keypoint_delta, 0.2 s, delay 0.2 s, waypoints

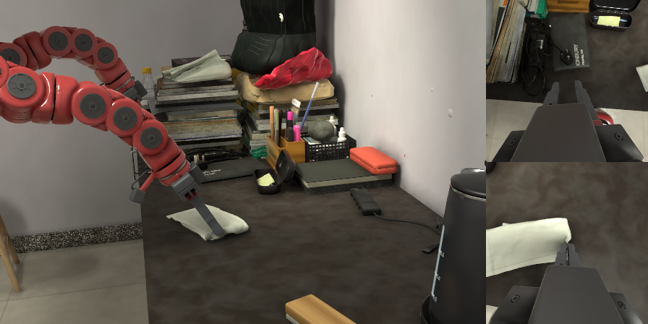R -75 449 1087, 48 86 16, 32 0 -95, 3. L -236 348 1479, 47 87 16, 33 0 -94, 31. Camera 474, -1 28 96, 100 5 0

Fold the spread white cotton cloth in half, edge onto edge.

R502500497491500523506501479 L502502487499500488508500491
